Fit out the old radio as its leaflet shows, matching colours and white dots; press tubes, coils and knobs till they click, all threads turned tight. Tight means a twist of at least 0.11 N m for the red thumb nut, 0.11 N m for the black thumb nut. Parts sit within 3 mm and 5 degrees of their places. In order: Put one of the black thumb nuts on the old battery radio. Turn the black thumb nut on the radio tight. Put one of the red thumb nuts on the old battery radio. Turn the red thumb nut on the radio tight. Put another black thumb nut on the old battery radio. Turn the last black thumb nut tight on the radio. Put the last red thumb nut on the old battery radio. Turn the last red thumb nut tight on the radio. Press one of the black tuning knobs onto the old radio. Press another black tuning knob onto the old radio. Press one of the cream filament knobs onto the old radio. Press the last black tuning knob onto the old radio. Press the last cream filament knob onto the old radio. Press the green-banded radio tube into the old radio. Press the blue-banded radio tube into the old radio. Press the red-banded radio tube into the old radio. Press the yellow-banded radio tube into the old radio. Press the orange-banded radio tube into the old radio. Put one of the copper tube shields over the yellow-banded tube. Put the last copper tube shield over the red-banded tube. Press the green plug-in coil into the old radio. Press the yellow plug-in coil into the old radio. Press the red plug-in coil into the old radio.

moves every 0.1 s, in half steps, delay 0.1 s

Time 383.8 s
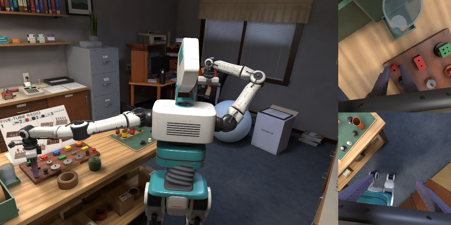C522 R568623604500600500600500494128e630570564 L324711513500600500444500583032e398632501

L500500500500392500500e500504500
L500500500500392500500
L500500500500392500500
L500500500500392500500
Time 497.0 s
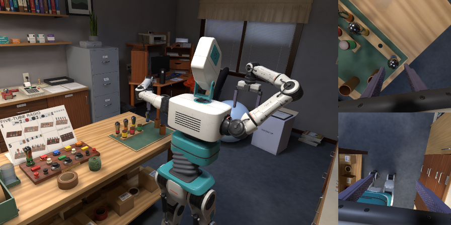C522 R627623581500600500576500435128e652569511 L464684723500600500478500598057e456625649

hold
hold
hold
hold
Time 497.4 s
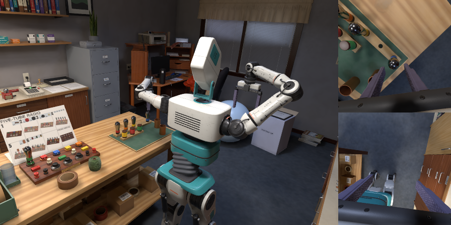C522 R626623580500600500576500435128e652569511 L463684723500600500478500598057e456625648

hold
L498520496
L495542492
L495554494
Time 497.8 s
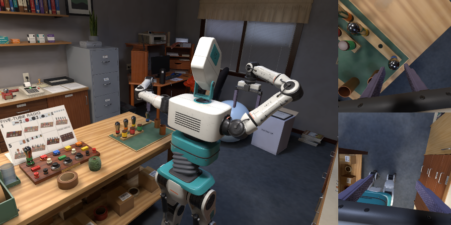C522 R626623580500600500576500435128e652569511 L463687722500600500479500598057e455625648

L498556498
L500558500
L500556500
L500550500
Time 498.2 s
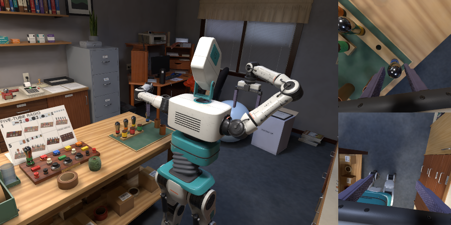C522 R626623580500600500576500435128e652569511 L463700722500600500478500598057e454627647

L500538500
L500520500
L500506500
hold
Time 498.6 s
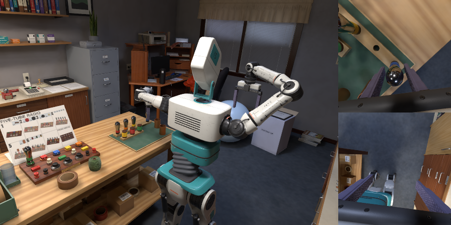C522 R626623580500600500576500435128e652569511 L463707722500600500478500598057e455628648

hold
L500500500500500500460
L500500500500500500460
L500500500500500500460
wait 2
L500500500500500500460
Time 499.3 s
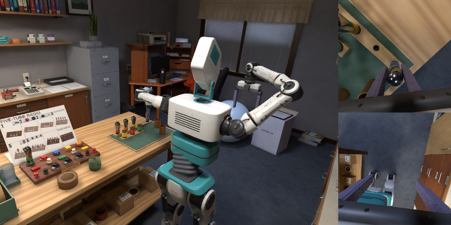C522 R626623580500600500576500435128e652569511 L463707722500600500478500598040e455629648

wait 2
L500484500
L500458500
L498432500500500498500
L496418498
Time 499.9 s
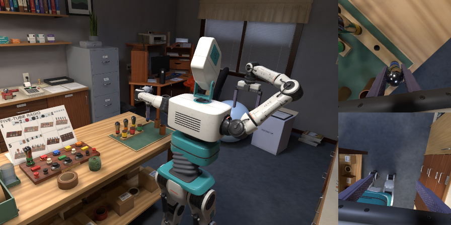C522 R626623580500600500576500435128e652569511 L463703722500600500478500598040e454628647

L481418490
L456428480
L431450468
L412478460
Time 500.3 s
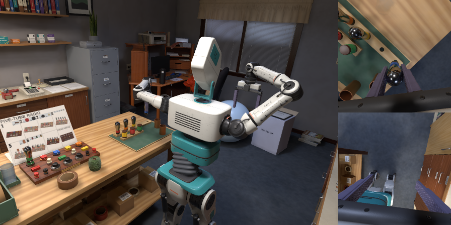C522 R626623580500600500576500435128e652569511 L458685720501600500479500598040e451624645

L401498455
L399506455
L401508451
L403506449e470494457
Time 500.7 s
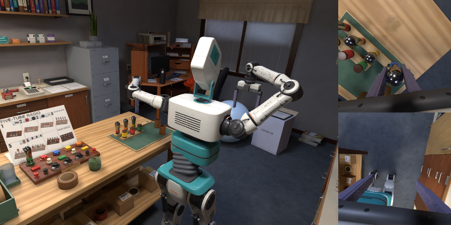C522 R626623580500600500576500435128e652569511 L437683710501600500479500598040e443620635

L407506444
L410508438
L415508429
L421506423
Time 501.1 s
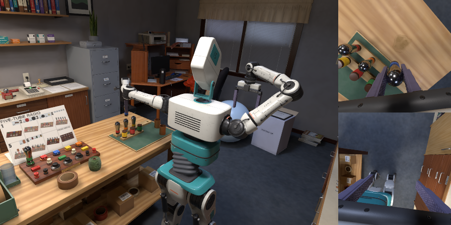C522 R626623580500600500576500435128e652569511 L416685698501600500478500598040e437618625

L426506416
L434506414e476496434
L441506409e477502430
L447506404
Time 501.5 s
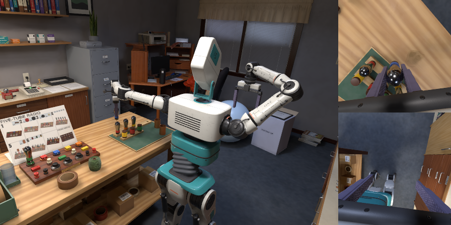C522 R626623580500600500576500435128e652569511 L400686680501600500478500598040e431616611

L451506400
L455506400
L457506402
L457506404e498506434
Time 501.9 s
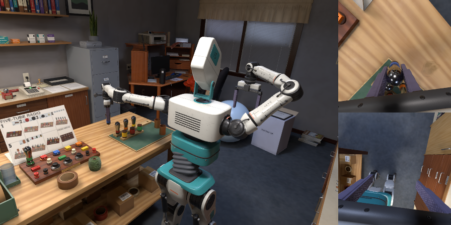C522 R626623580500600500576500435128e652569511 L388688658500600500478500598040e427615594

L464506415
L472504434
L482502461
L493500485
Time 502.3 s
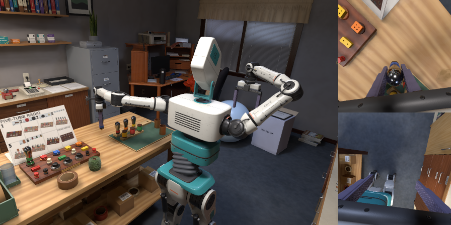C522 R626623580500600500576500435128e652569511 L380689640501600500478500598040e427616581

hold
hold
L500500500500502500500
hold
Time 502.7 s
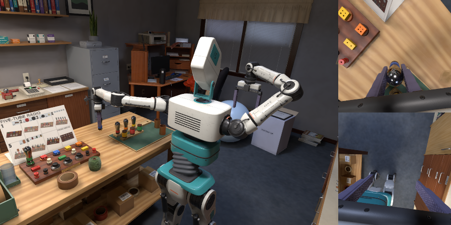C522 R626623580500600500576500435128e652569511 L379689638501600500478500598040e428616580

hold
B497500500
B490500500
B479500500
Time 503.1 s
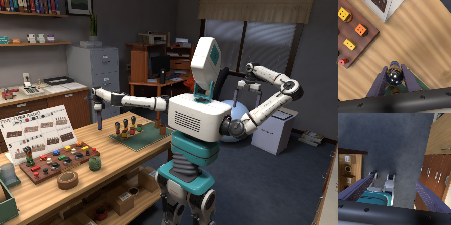C522 R626623580500600500576500435128e651569510 L379689637501600500479500598040e427616580

B468500501
B458500501
B450500501
B444500500
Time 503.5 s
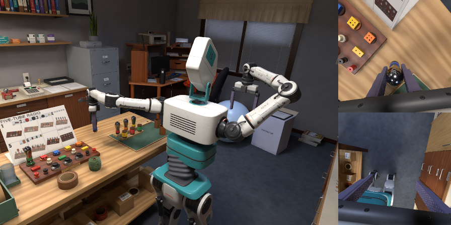C522 R618623570500600500576500435128e643569501 L371689627500600500479500598040e419616570

B439500501
B436500501
B435500501
B436500501
